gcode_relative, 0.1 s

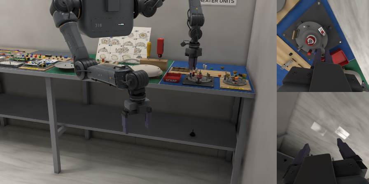R 587 -120 -3, 0 0 -100, 0 -100 0, 94. L 198 500 94, 0 0 -100, 0 -100 0, 15. Base. Camera 1499 -656 531, -81 48 -34, 50 86 2

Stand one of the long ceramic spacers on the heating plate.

T2 G91 G1 X0.0 Y0.0 Z-2.3 A0.0 B0.0 C0.0 S7.7
